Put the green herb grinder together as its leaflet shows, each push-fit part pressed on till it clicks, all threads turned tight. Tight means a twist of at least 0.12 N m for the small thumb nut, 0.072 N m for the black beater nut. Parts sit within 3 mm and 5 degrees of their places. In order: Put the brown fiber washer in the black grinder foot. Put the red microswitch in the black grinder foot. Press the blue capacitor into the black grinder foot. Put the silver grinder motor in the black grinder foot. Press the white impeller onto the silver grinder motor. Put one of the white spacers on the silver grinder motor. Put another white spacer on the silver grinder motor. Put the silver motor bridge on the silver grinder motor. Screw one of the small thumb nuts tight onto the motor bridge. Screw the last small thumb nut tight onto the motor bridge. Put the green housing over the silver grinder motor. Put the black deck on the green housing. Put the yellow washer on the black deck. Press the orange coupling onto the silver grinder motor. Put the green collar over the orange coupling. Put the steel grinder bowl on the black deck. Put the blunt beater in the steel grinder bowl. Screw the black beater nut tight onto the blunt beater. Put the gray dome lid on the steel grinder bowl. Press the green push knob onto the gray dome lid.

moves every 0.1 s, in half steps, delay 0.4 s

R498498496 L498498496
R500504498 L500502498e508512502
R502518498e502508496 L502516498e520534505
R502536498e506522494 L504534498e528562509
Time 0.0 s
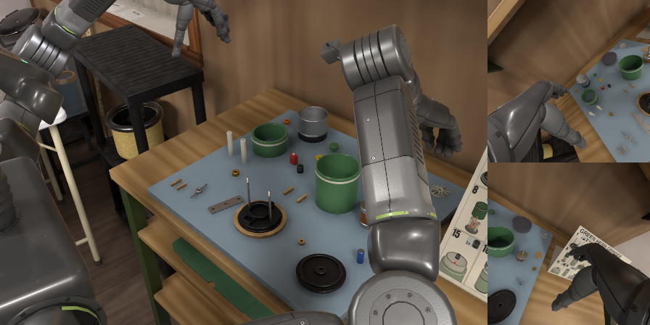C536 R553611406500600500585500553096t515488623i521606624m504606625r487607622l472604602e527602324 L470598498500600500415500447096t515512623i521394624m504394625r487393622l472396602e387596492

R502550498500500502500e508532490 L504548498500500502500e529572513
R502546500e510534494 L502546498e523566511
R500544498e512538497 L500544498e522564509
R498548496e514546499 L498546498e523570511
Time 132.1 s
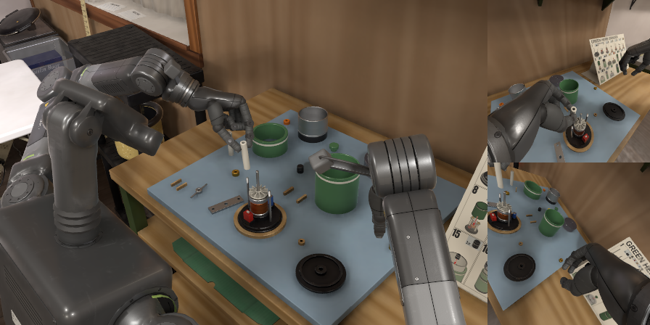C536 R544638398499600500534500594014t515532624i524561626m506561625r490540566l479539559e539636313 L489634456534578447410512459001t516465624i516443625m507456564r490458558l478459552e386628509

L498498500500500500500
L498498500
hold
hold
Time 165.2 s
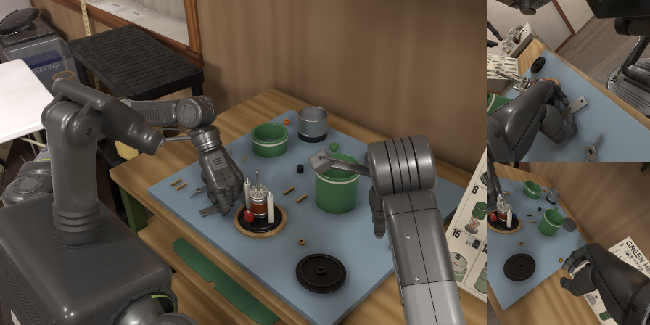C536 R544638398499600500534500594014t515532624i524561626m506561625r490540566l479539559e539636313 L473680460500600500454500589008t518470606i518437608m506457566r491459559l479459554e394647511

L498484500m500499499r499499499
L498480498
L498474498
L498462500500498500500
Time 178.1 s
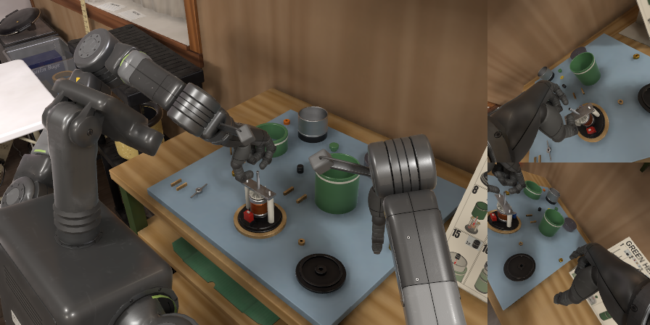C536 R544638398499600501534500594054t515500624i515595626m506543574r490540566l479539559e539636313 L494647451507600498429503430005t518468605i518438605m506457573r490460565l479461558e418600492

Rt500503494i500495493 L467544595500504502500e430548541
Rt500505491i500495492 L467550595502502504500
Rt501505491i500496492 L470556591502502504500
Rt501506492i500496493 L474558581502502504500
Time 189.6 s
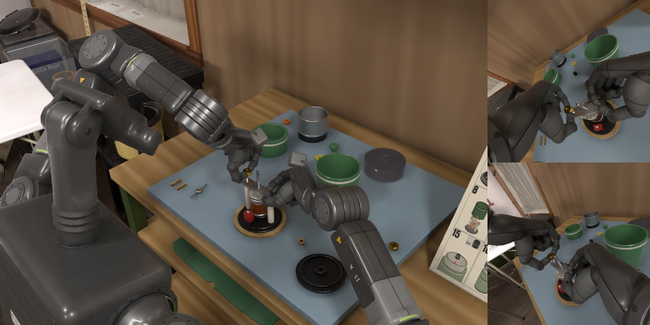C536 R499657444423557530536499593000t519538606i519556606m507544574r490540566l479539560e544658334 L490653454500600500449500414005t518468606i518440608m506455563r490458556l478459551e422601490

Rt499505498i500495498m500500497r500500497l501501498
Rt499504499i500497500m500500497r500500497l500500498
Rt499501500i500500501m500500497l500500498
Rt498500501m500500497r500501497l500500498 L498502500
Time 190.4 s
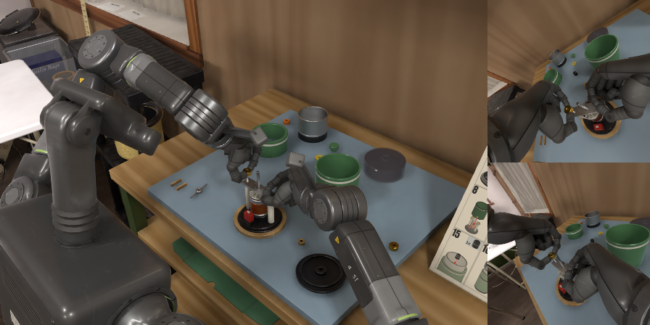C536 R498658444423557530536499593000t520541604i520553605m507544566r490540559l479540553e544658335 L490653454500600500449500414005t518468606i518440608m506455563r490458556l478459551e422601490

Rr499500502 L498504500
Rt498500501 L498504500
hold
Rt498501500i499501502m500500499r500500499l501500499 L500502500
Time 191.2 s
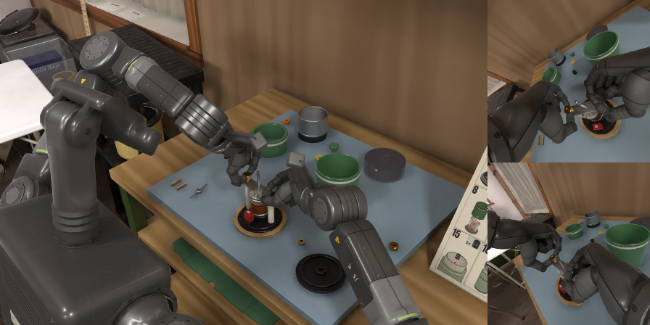C536 R498658444423557530536499593000t520540605i519553605m507544568r490541560l478540555e544658335 L489656455500600500449500414005t518468606i518440608m506455563r490458556l478459551e423602491

Ri499502502
Rm500500501
Rr500500501l500500501 L498500500
hold
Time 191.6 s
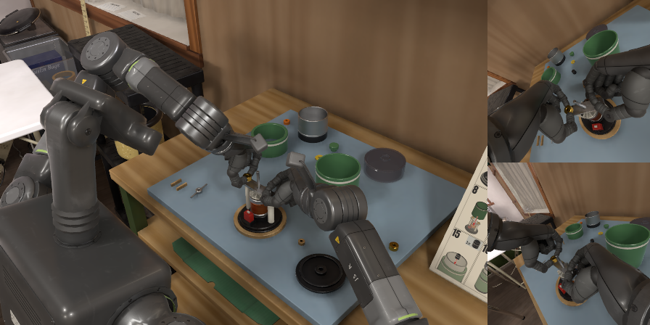C536 R498658444423557530536499593000t520540605i519553605m507544567r490541559l479540554e544658335 L489657455500600500449500414005t518468606i518440608m506455563r490458556l478459551e423602491

Rt498501500i499501502
Rm500500499r500501499l500500499
L498500498t500497499i500504499
Rm500500498 L498498498t500499500i500501500
L498496496t500501500i500499500
Lt500502500i500499500
Lt500502500i500499500
Rt498500500m500500501 Li500500499
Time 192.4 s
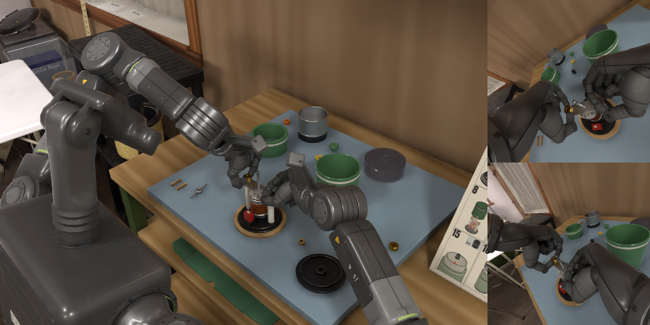C536 R498658444423557530536499593000t519540605i519553605m507544567r490542559l478540554e544658335 L489657455500600500449500414005t518467606i518439608m506455563r490458556l478459551e423603491

hold
Lt499498500i500501499m500501511r500502510l501502508
Lt499495500l501502509
Lt500495500
hold
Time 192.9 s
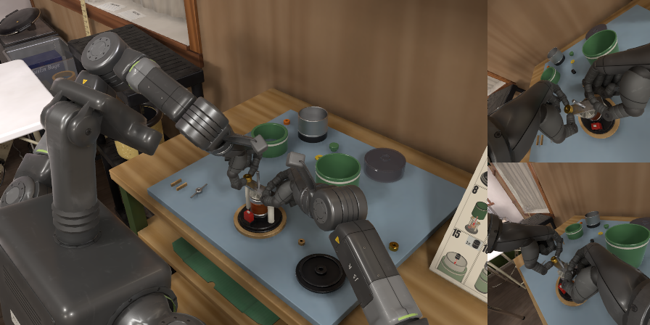C536 R498658444423557530536499593000t519540605i519553605m507544566r490542559l478540554e544658335 L489657454500600500449500414009t518470606i518437608m506455563r490458556l478459551e423602491

Lt500501499i500502499
Lt501499498i501505498m500500498r500500498l500500498
R498514498 Lt500496497i501507497m500500497r500500497
L500498500m500500497r500500497l501500497
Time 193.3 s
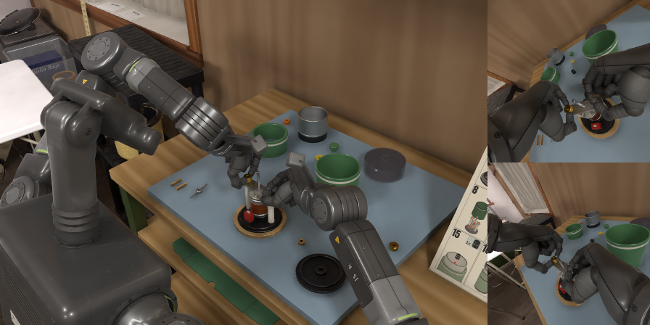C536 R498658444423557530536499593000t519540605i519553605m507544566r490542559l478540554e544658335 L489657454500600500449500414005t517467606i518437608m506457574r490460566l479461560e423602491

Lt500495498m500500497r500500497
Rt498501500 Li501506498m500500497r500500497l501500498
Rr500500499 Lm500500497r500500497l500500498
Rm500500499 Lm500500497r500500497l500500498
hold
Li501506497m500500497r500499497l500499498
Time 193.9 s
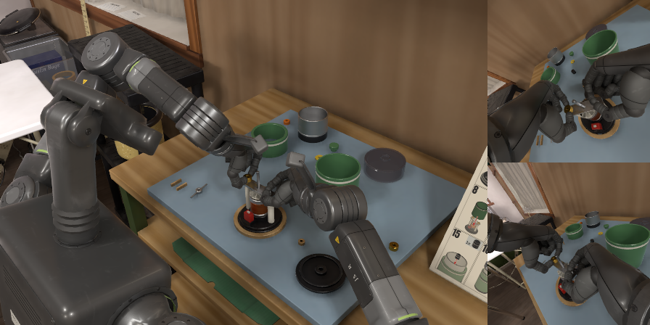C536 R498658444423557530536499593000t519540605i519553605m507544566r490542559l478540554e544658335 L489657454500600500449500414004t517466606i518438607m507457570r490460563l479461557e423602491

hold
hold
Lm500499498r499499499l500499498
hold
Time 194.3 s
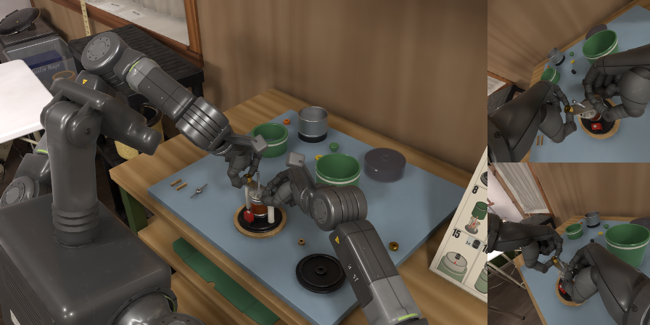C536 R498658444423557530536499593000t519540605i519553605m507544566r490542559l478540553e544658335 L490657454500600500449500414004t517466606i518438608m507457566r490460559l479461554e423602491

hold
Lm500499499r500499499
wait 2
Lt501496498i501503498m500501501r500501501l500500501
Lt500502500i500496500m500501502r500501502l500501502
Lt500503500i500495500m500501503r500501503
Lt501503500m500500503l501500502
Lm500500503r500500502l501500502
Li499500500r500500502
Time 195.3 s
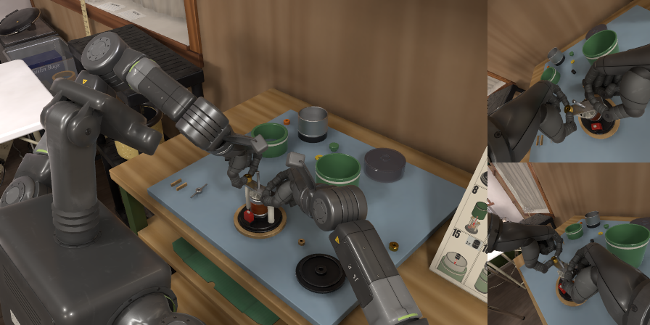C536 R498658444423557530536499593000t519540605i519553605m507544565r490542559l478540553e544658335 L489657454500600500449500414005t518466606i518438608m507455563r490459557l478459551e423602491

Lt501499500
Lt500497499i500504499m500500501r500500501l500500501
Lt500493498i501508498r500500501
Lt500491498i502511498m500500501
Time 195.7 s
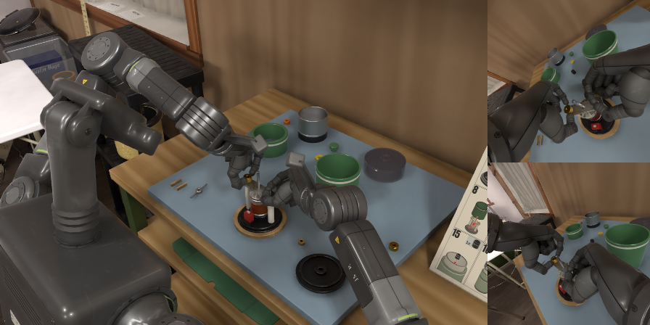C536 R498658444423557530536499593000t519540605i519553605m507544565r490542559l478540553e544658335 L490657454500600500449500414010t518470606i517434608m507456567r490459561l479460554e423602491

Lt499492498i502509498m500500501r500500501
Lt498492497
Lt498492497i502508496l501500501
Lt497492497
Lt497491496i502509496
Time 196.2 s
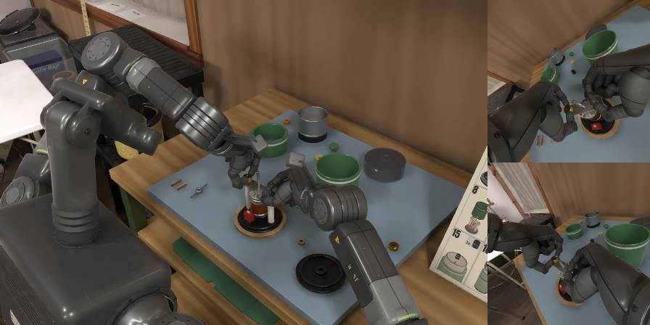C536 R498658444423557530536499593000t519540605i519553605m507544565r490542559l478540553e544658335 L490656454500600500449500414005t518466606i518438608m507456568r490459562l478460555e423602491

Lt497491496i503510496m500500501
Lt498490496i503510496
Lt498489496i501510496
Li499510496
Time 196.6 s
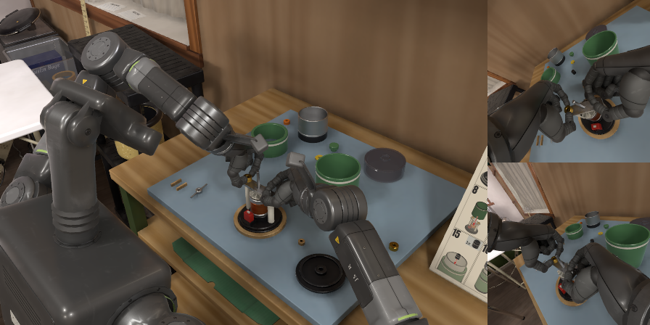C536 R498658444423557530536499593000t519540605i519553605m507544565r490542559l478540553e544658335 L490656454500600500449500414004t515465606i520438608m507456569r490459562l479460556e423602491

Lt497498500i502502500r500500501
Lt496501500i503499500
Lt496503500i503497500
Lt500504500i500495500
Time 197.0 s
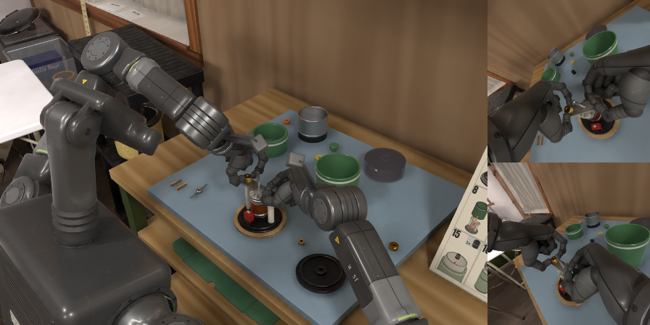C536 R498658444423557530536499593000t519540605i519553605m507544565r490542559l478540553e544658335 L490656454500600500449500414000t509464606i526441608m506456570r490459562l479460556e423602491

Lt507504500i495494500
Lt512504500i490494500
Lt512503500i490497500
Lt507500499i494501499
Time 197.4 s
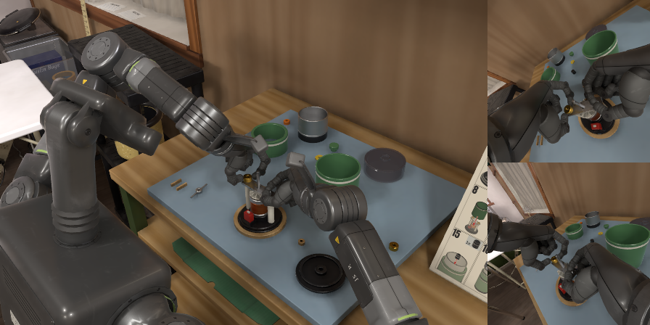C536 R498658444423557530536499593000t519540605i519553605m507544565r490542559l478540553e544658335 L490657454500600500449500414002t504465606i530440608m506456570r490459563l479460556e423602491

Lt503496498i498506498
Lt501491497i501510497
Lt499491498i502510498
hold
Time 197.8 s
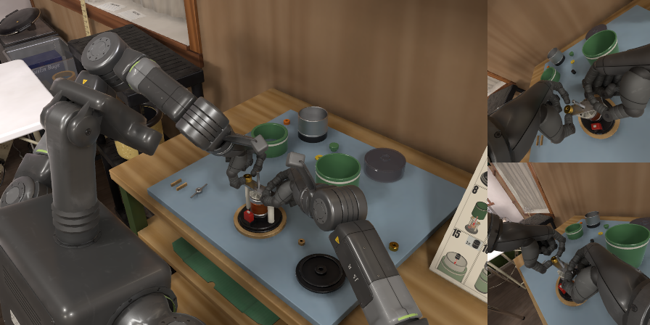C536 R498658444423557530536499593000t519540605i519553605m507544565r490542559l478540553e544658335 L490657454500600500449500414009t517469606i519434608m506456570r490459563l479460556e423602491

L498500500t498492498i502508497
Lt498492497i502508496
Lt497491497i502509496
Li502509496
